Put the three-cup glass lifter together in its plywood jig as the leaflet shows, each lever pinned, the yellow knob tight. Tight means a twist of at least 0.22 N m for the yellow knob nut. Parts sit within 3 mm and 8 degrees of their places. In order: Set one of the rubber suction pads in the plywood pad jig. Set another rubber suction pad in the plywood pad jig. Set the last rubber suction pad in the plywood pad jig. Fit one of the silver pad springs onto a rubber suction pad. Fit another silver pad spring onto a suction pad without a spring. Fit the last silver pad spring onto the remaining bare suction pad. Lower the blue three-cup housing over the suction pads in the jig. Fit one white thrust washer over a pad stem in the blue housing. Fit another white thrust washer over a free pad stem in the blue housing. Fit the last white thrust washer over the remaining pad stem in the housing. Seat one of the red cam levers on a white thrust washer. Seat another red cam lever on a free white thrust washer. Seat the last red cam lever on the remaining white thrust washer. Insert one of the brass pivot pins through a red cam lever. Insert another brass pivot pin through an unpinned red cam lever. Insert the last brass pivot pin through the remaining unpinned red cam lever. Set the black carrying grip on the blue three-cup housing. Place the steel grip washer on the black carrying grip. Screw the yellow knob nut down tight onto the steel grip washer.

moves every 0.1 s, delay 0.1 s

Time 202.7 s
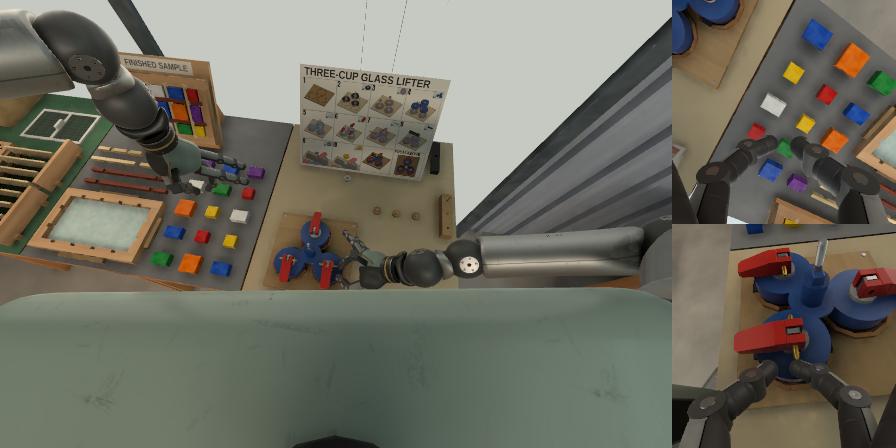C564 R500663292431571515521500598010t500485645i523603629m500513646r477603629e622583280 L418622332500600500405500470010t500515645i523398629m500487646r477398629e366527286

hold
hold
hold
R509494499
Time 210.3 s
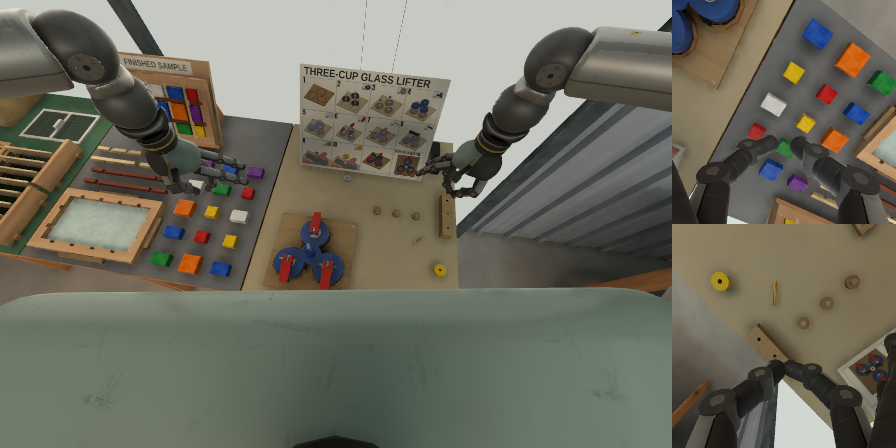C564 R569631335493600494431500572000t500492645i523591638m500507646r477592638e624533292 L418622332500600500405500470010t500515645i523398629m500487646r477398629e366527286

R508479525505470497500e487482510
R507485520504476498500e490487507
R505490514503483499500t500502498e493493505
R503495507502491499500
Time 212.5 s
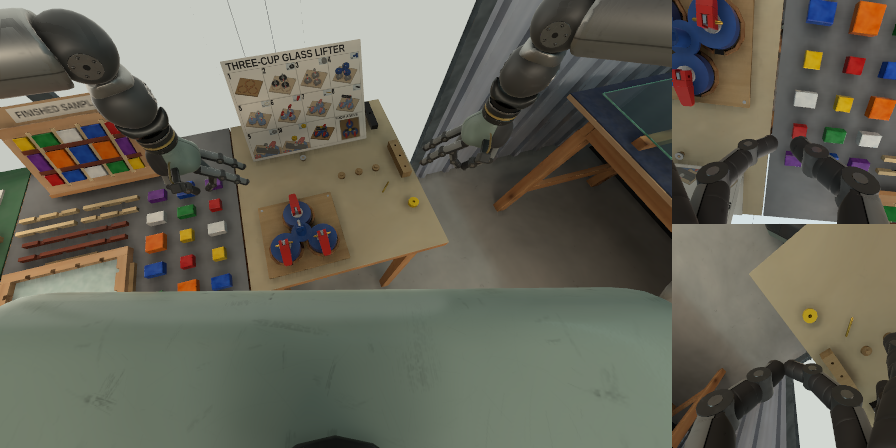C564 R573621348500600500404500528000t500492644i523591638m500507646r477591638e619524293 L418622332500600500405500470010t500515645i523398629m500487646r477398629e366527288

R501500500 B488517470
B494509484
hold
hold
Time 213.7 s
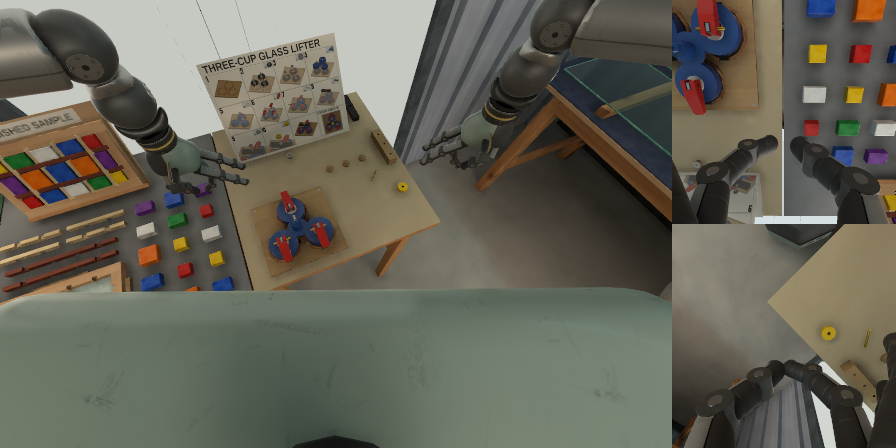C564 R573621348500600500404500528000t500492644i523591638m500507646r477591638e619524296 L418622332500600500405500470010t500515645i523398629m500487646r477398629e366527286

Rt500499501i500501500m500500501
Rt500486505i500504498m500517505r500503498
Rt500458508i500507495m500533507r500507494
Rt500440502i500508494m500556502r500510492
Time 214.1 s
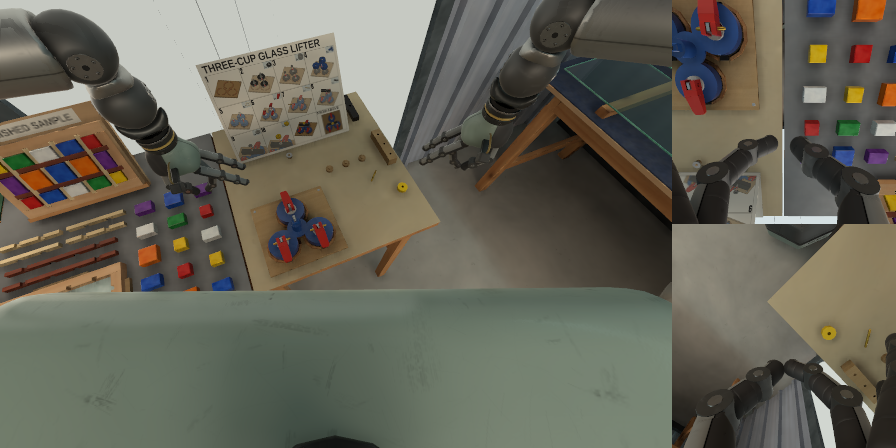C564 R573621348500600500404500528000t500491645i523592638m500508647r477592638e619524296 L418622332500600500405500470010t500515645i523398629m500487646r477398629e366527286

Rt500449498i500504496r500509493
Rt500466493i500504497m500536493
Rt500482494i500504496
Rt500490496i500504497
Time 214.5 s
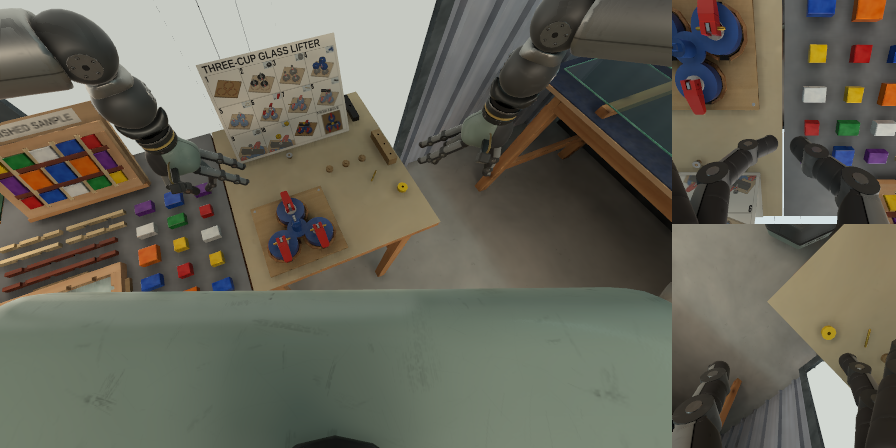C564 R573621348500600500404500528106t500437650i523597634m500561652r477602630e619524296 L418622332500600500405500470010t500515645i523398629m500487646r477398629e366527286

Ri500504496
R500497499t500501498i500505496m500498499
R500493499t500506499m500493500
R494497504t500509499m500491500
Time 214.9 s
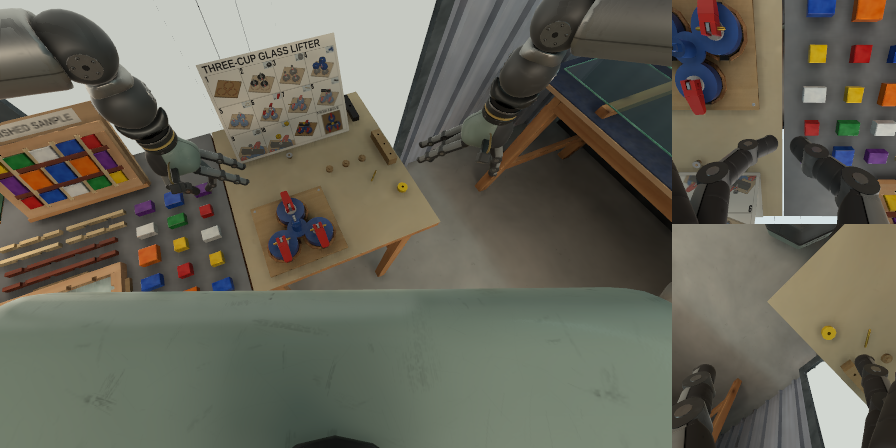C564 R573621348500600500404500528126t500426646i523601631m500573647r477602630e619524296 L418622332500600500405500470010t500515645i523398629m500487646r477398629e366527286

R485509511500501500500t500510499m500490499
R477521519500502500500t500509500m500490500
R472527524500503500500t500508500m500489500
R469529526500503500500t500506500m500489500
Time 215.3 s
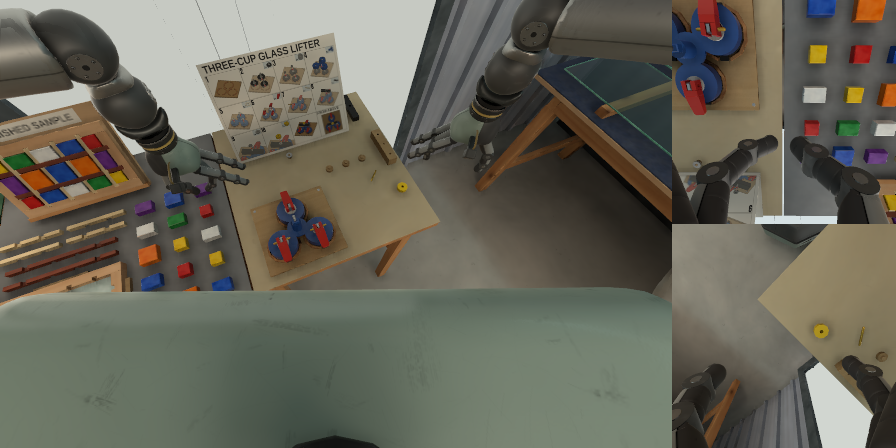C564 R567625353500600500405500530105t500437645i523603629m500560647r477602630e613525302 L418622332500600500405500470010t500515645i523398629m500487646r477398629e366527286

R469529525t500506500m500489500
R469529524501502501500t500506500m500489498
R470529524501503501500t500507499m500489493e459518525
R471528524501503500500t500508499m500489489e458518522
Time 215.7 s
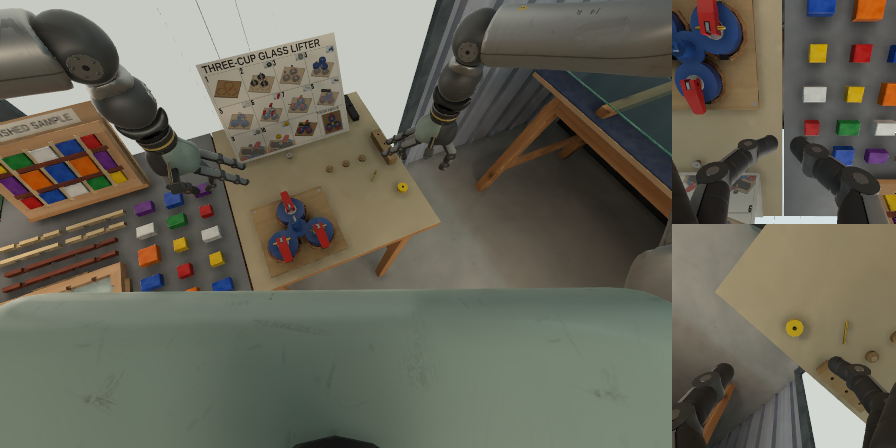C564 R554638365500600499406500533085t500444645i523603629m500547646r477602630e598533314 L418622332500600500405500470010t500515645i523398629m500487646r477398629e366527285

R470529525501502500500t500509499m500490486
R470530524501502500500t500509496m500490490
R471528525501503500500t500509493m500490495
R474528521t500509490m500490498
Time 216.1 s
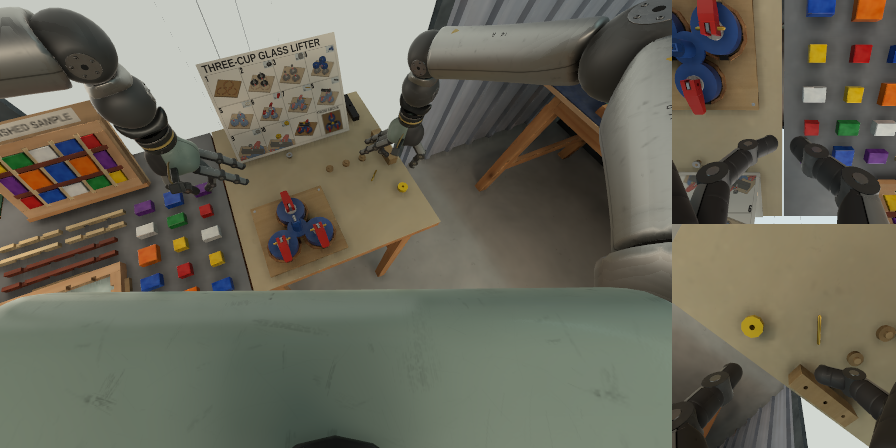C564 R541651376500600500407500537061t500453644i523603629m500532632r477602630e579542323 L418621332500600500405500470010t500515645i523398629m500487646r477398629e366527285

R480526515501502501500t500509488m500489500
R488523509t500510490m500489500
R496520504t500509494m500495500
R500514500t500508498m500495500
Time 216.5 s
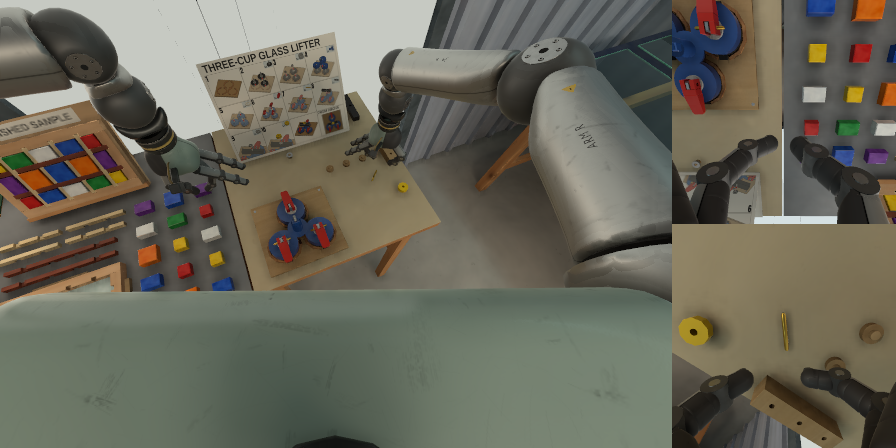C564 R532663384500600500408500540036t500466631i523603629m500520631r477602630e563553326 L419621332500600500405500470010t500515645i523398629m500487646r477398629e367527285

R501506499t500506500
R501500499500500500500t500506501
Rt500506500
Rt500505500
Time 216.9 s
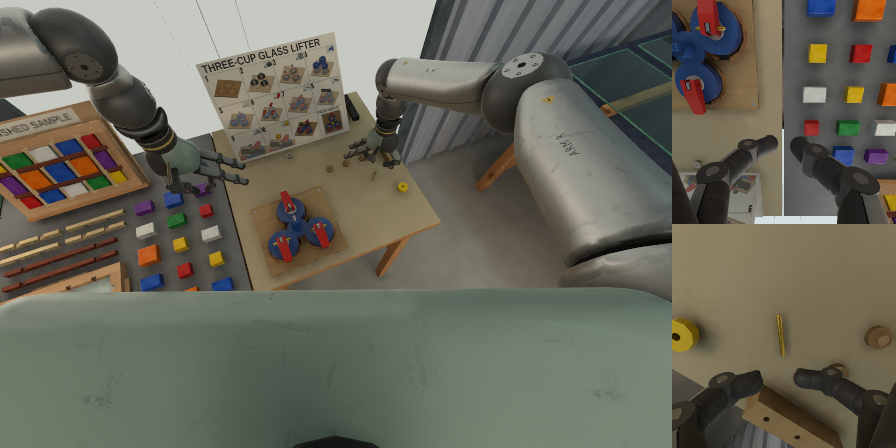C564 R531666385500600500408500540024t500474629i523603629m500515631r477602630e560556325 L418621332500600500405500470010t500515645i523398629m500487646r477398629e366527285

Rt500505500
Rt500505500
Rt500502500
Rt500502498i500498501m500497498r500499500
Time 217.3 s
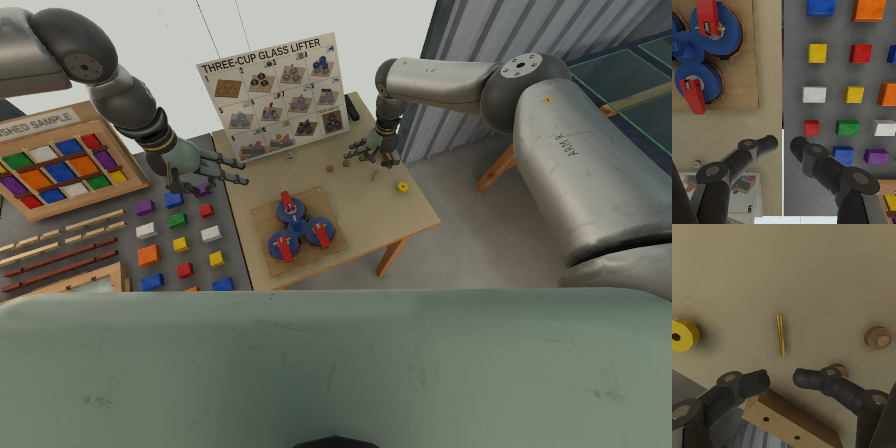C564 R532666384500600500408500540017t500480629i523603629m500515631r477602630e561556325 L418621332500600500405500470010t500515645i523398629m500487646r477398629e366527285

Rt500501500i500499500m500500499r500500499
Rt500501500i500501500m500499500
Rt500502500m500502501r500502498
Rt500502500m500501501r500502498
hold
R502499498
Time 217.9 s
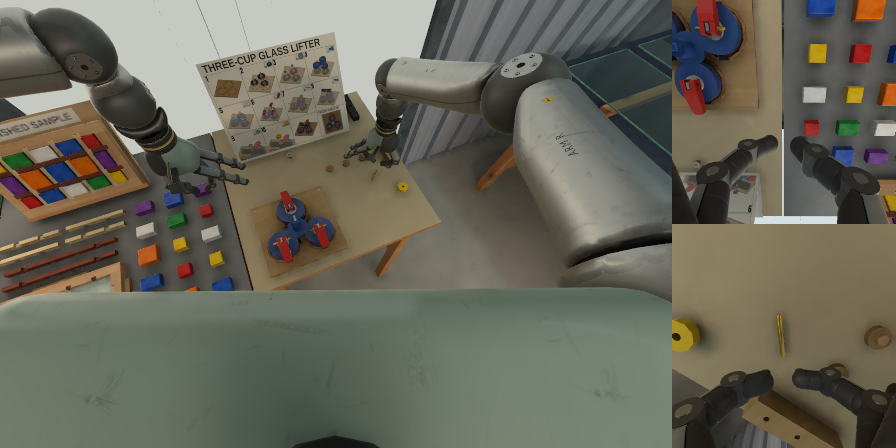C564 R532666384500600500408500540014t500483629i523603629m500515631r477598634e561556325 L418621332500600500405500470010t500515645i523398629m500487646r477398629e366527285

R502499497r500502498
hold
hold
Rr500504497
R501501499
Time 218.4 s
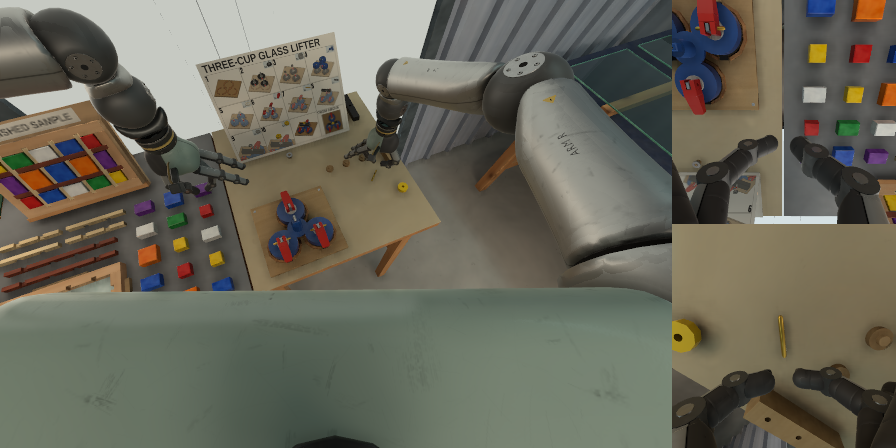C564 R532666384500600500408500540014t500483629i523603629m500515631r477595635e561556325 L418621332500600500405500470010t500515645i523398629m500487646r477398629e366527285

R501504498r500505496
R501505498r500504496
R501505498r500504496
R501504498
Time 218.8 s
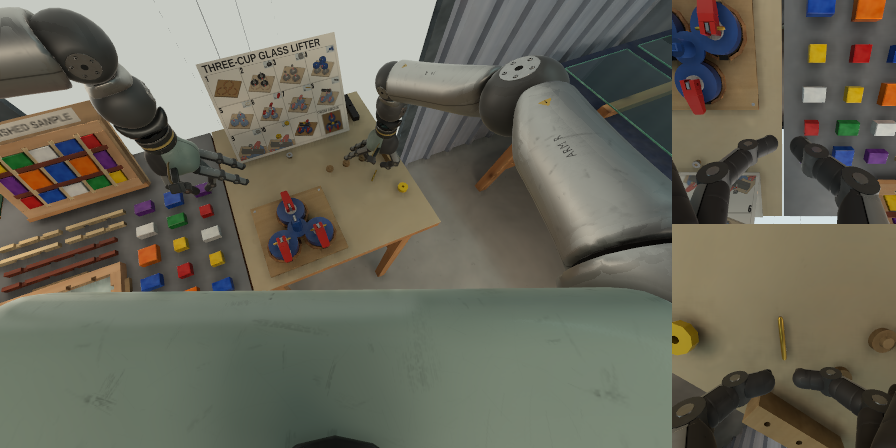C564 R532668384500600500408500540014t500483629i523603629m500515631r477600632e560557325 L418621332500600500405500470010t500515645i523398629m500487646r477398629e366527285

R501505498r500503498
R501505499500499500500
R501505498r500504496
R501504498r500502498
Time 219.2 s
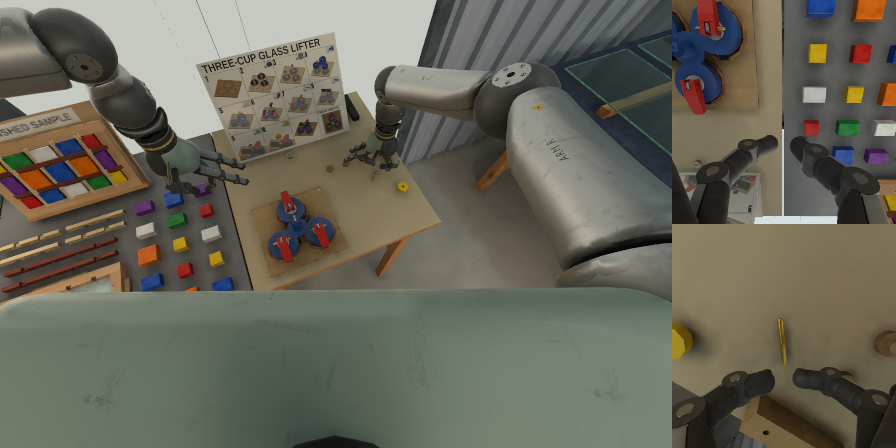C564 R532671384500600500408500539014t500483629i523603629m500515631r477600631e559559325 L418621332500600500405500470010t500515645i523398629m500487646r477398629e366527285

R501504498
R501505498
R501505498
R501504498
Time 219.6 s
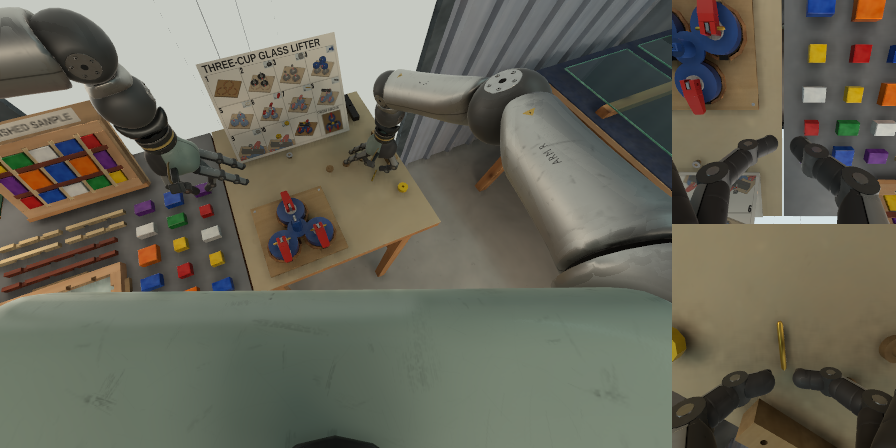C564 R532673384500600500408500539014t500483629i523603629m500515631r477602629e558561325 L418621332500600500405500470010t500515645i523398629m500487646r477398629e366527285

R501504498
R501504498
R501504498
R501503499
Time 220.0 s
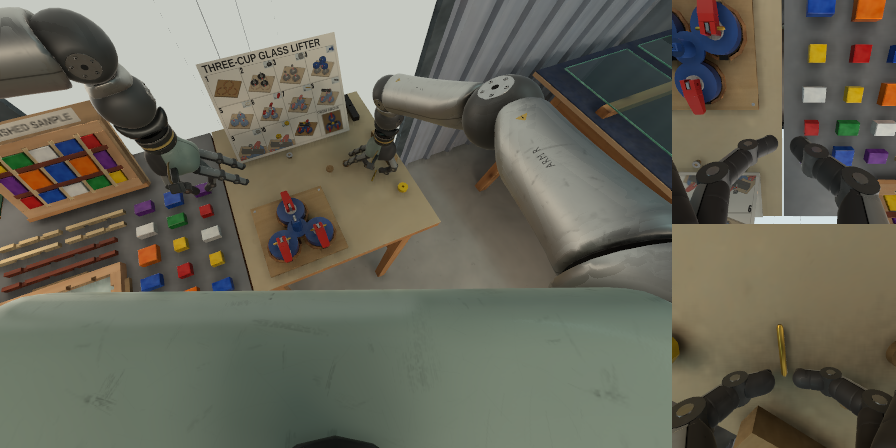C564 R532675384500600500408500539014t500483629i523603629m500515631r477602629e557563324 L418621332500600500405500470010t500515645i523398629m500487646r477398629e366527285

R501503498
R501503498
R502504498
R501499498i500499501
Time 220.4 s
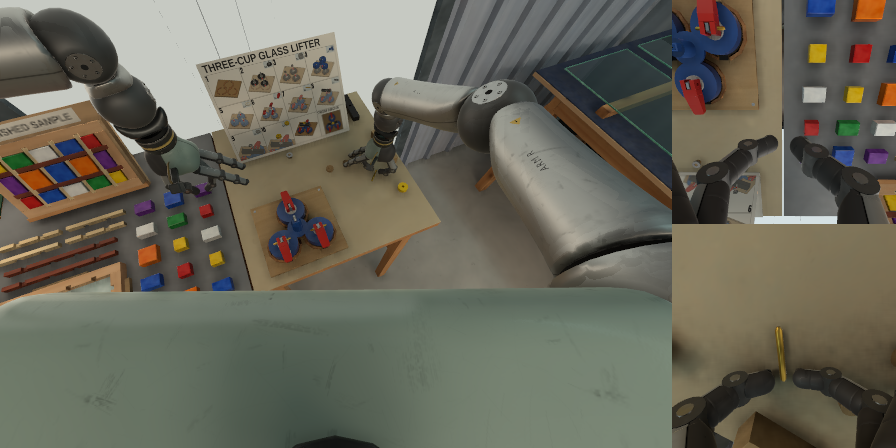C564 R532677384500600500408500539014t500483629i523603628m500515631r477602629e555565324 L418621332500600500405500470010t500515645i523398629m500487646r477398629e366527285

R501497498
Ri500498502
Ri500499501
hold
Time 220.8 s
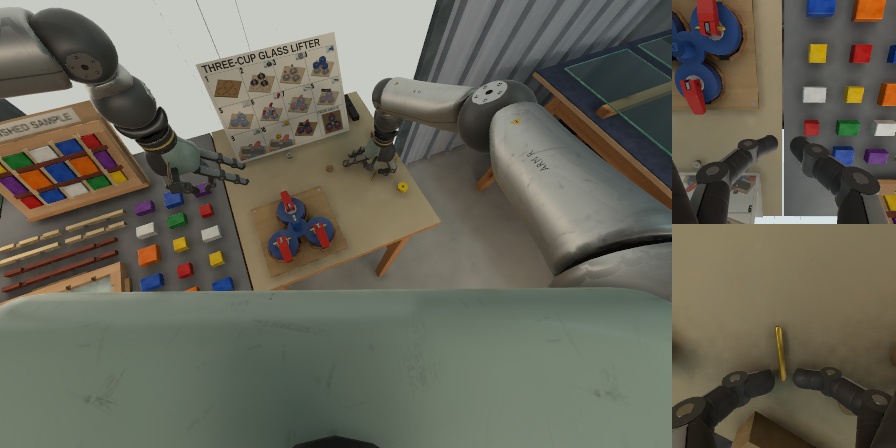C564 R531677384499600500408500539014t500483629i523603628m500515631r477602629e555565324 L418621332500600500405500470010t500515645i523398629m500487646r477398629e366527285

hold
Rt500501500m500499500
Rt500505500m500495500
hold
Rt500505500m500495500
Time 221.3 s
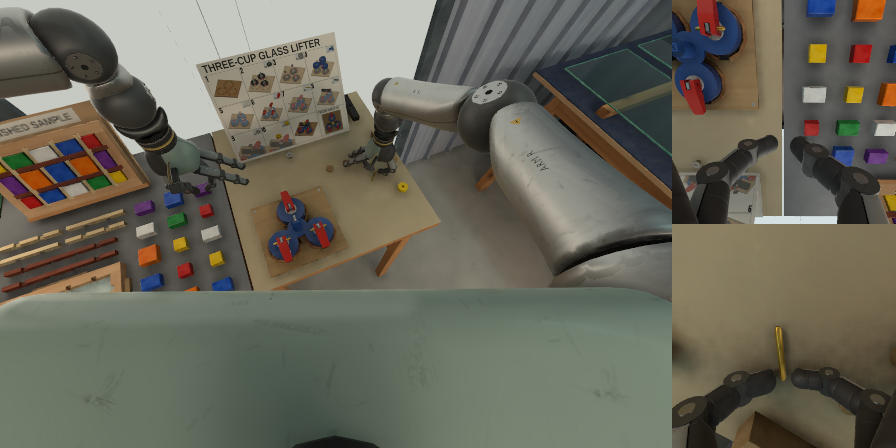C564 R532677384500600500408500539010t500485629i523603629m500512631r477602629e556565324 L418621332500600500405500470010t500515645i523398629m500487646r477398629e366527285

Rt500504500m500495500
Rt500504500m500495500
Rt500504500m500495500
Rt500504500
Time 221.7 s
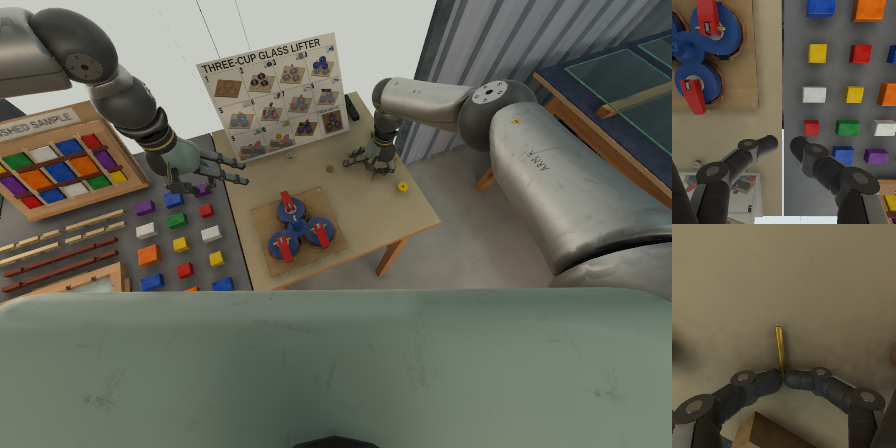C564 R532677384500600500408500539000t500490629i523603629m500507631r477602629e556565324 L418621332500600500405500470010t500515645i523398629m500487646r477398629e366527285

Rt500501499m500497498
Rt500502497i500495505m500493495r500495504
Rt500503497i500494505r500494505
R502495498t500504497i500494505m500492496r500494505
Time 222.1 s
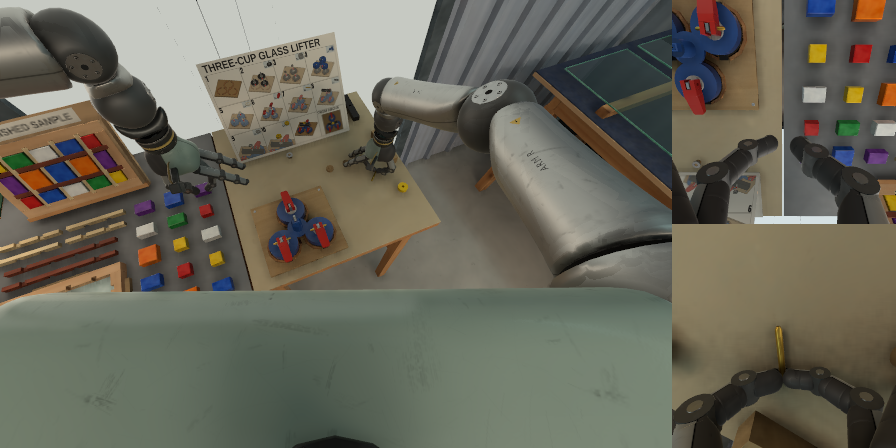C564 R532677384500600500408500539000t500490630i523602629m500507631r477602630e555565324 L418621332500600500405500470010t500515645i523398629m500487646r477398629e366527286

R502489497i500494505m500495497r500494505
R501486497i500494505m500495498r500494505
R499485497i500494505r500493505
R492487492500504500500i500493505r500493504
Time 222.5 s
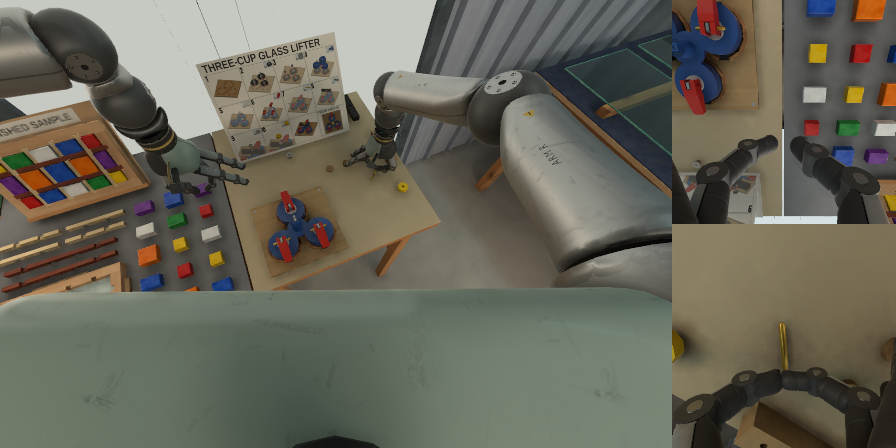C564 R532673384500600500408500539000t500491629i523596635m500504630r477594636e558562325 L418621332500600500405500470010t500515645i523398629m500487646r477398629e366527285

R482490486500508500500t500504498i500493504r500495503
R471491479500512500500i500496503r500494503
R464490473500516499500t500503498i500494503m500496498r500493504
R460490470500518499500t500502499i500497502m500498499r500496502
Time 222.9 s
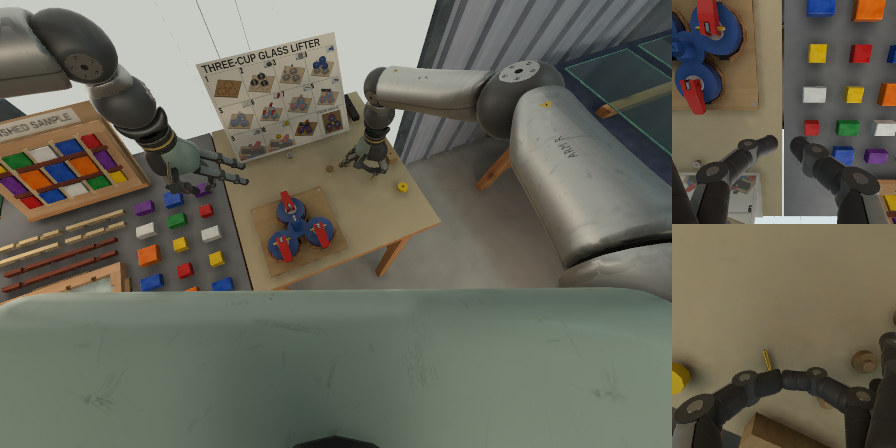C564 R524669379500600500413500549000t500491629i523589640m500504630r477587641e560559325 L418621332500600500405500470010t500515645i523398629m500487646r477398629e366527285

R458490469500518500500t500501499i500502498m500499499r500501499e488500500
R457490469500519501500i500503498r500505497e484500501
R459489471500519500500i500503498r500506496
R458489469500519500500i500502499r500505497
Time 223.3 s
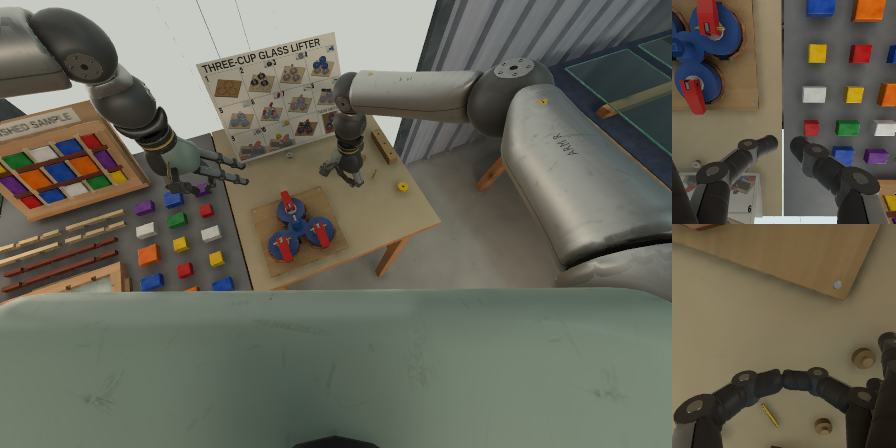C564 R503664365500600500433500574000t500490629i523588640m500505630r477586641e557558325 L418621332500600500405500470010t500515645i523398629m500487646r477398629e367527285

R458490470500518500500i500502499
R460492471500517500500r500502499
R465494474500516500500i500501499r500502499
R476502481500512500500i500501499
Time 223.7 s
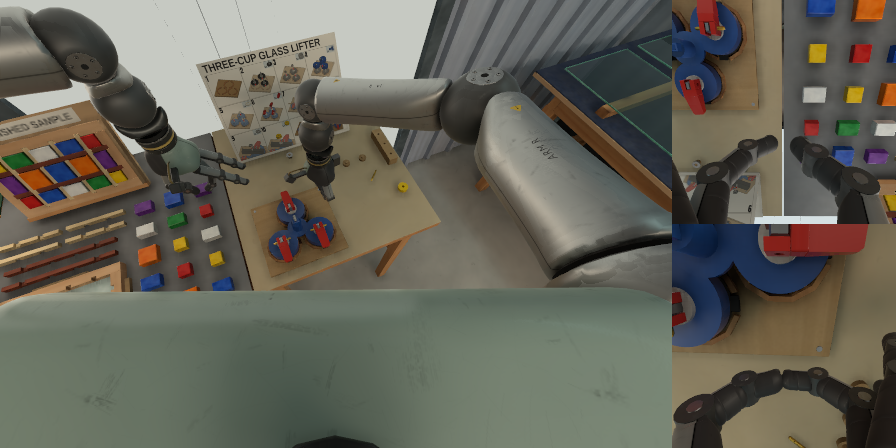C564 R485660352501600500455500589000t500490629i523590639m500505630r477590639e547561325 L419621332500600500405500470010t500515645i523398629m500487646r477398629e367527286

R489512490500506500500
R498511496
Rt500501499
hold
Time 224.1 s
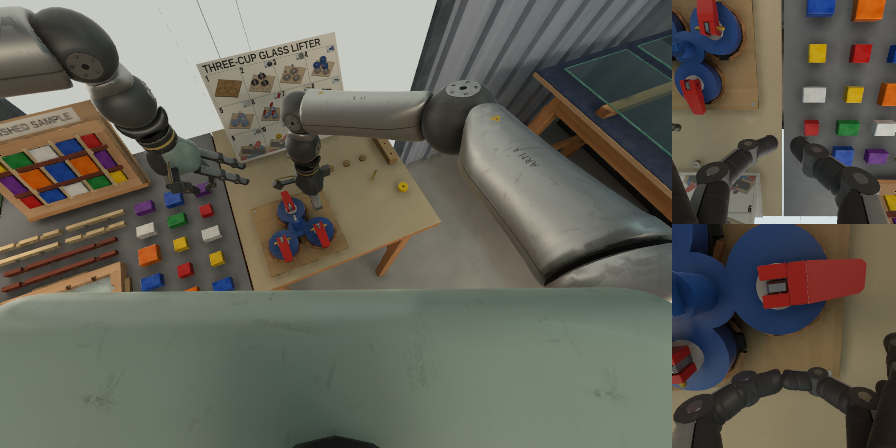C564 R480664349501600500462500593000t500490629i523591638m500505630r477591638e542564323 L419621332500600500405500470010t500515645i523398629m500487646r477398629e367527286

hold
R501495499
R503491501500499500500t500500499i500502499m500501499r500502499
R515492509500494500500t500496500i500507495m500506500r500507495
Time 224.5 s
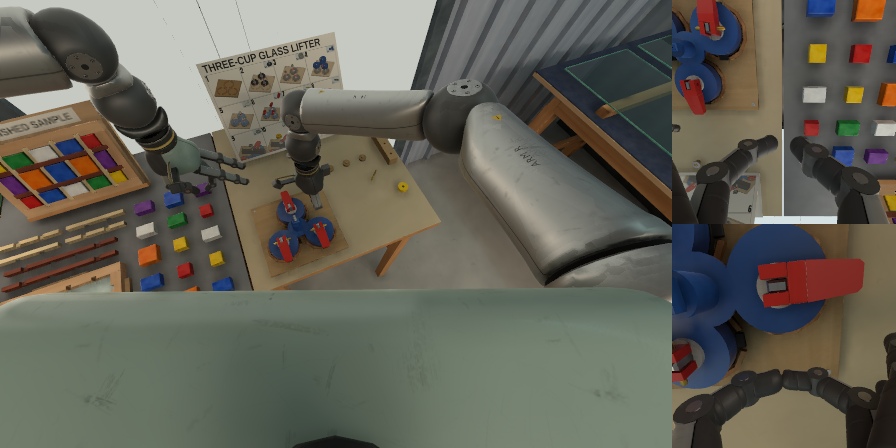C564 R480662349501600500462500593000t500490629i523591638m500505630r477591638e542564323 L419621332500600500405500470010t500515645i523398629m500487646r477398629e367527286

R529496518500488500500t500492501i500510492m500510501r500510492
R539498524500484501500t500493500i500509493m500510501r500509493e524488505
R543498527500482501500t500495500r500506495
R545497529500482500500m500503500
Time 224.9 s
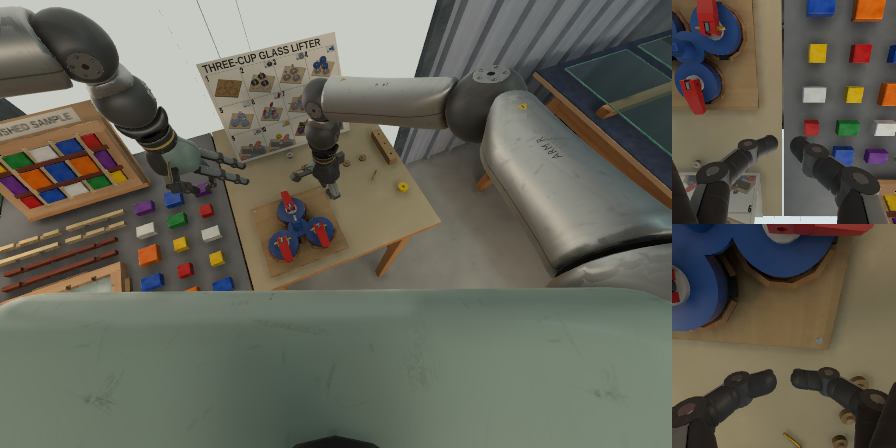C564 R490661356501600500448500586011t500485629i523600631m500513630r477600631e550560325 L419621332500600500405500470010t500515645i523398629m500487646r477398629e367527286

R543498528500482500500t500499500
R542498528500482500500r500501499
R543498528500482500500m500499500
R543498528500482500500
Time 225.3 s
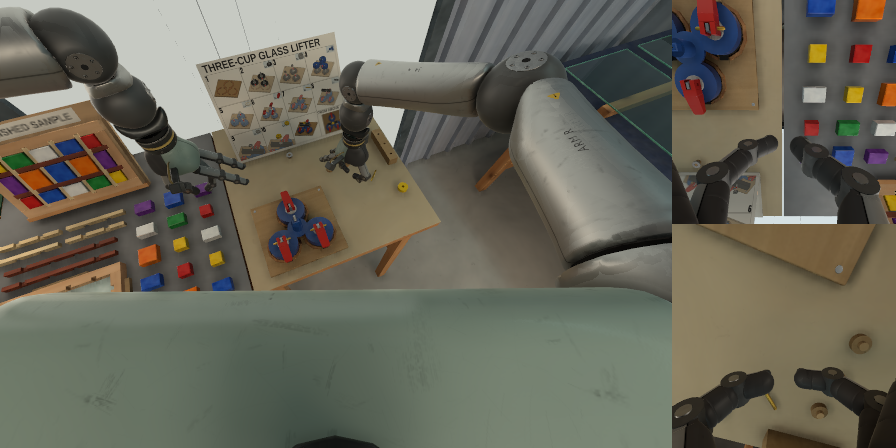C564 R511661370501600500424500565016t500482629i523603629m500516630r477601631e559556326 L418621332500600500405500470010t500515645i523398629m500487646r477398629e367527285

R543499528500482500500
R538502524500484500500
R531506519500487500500
R518512510500492500500
